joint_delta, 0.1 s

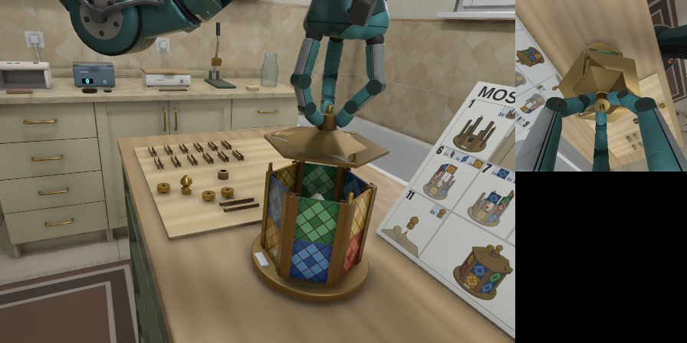R joints 50 32 96 -19 -93 -157, 375 -403 226, -1 1 -100, -18 98 1, 19, tips 0 -17 151, 16 9 152, -15 9 152. Torso joints 812. Base. Camera -6 -637 324, 68 63 -39, 70 -71 7

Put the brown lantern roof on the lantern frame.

R517485485525539475485t500524486i470482477m531482476
